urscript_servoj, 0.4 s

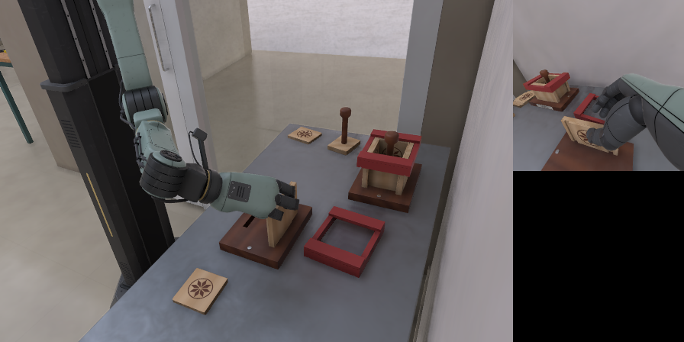R joints 44 21 76 57 -89 -26, 589 -188 139, 5 69 -72, 100 0 7, 33, tips 20 30 148, 30 82 150, 8 82 149, -14 48 79. Torso joints 751. Base. Camera 878 -772 635, -41 73 -54, 89 44 -9
servoj([0.7649, 0.3600, 1.3319, 1.0015, -1.5592, -0.4621])
rq_move(183)
set_thumb([0.020, 0.030, 0.148])
set_index([0.030, 0.082, 0.150])
set_middle([0.008, 0.082, 0.149])
set_ring([-0.014, 0.048, 0.079])
set_torso([0.751])
set_base([0.000, 0.000, 0.0000])

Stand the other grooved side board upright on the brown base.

servoj([0.7659, 0.3615, 1.3402, 1.0044, -1.5678, -0.4535])
rq_move(174)
set_thumb([0.020, 0.025, 0.150])
set_index([0.030, 0.088, 0.152])
set_middle([0.007, 0.077, 0.147])
set_base([0.000, 0.000, 0.0003])
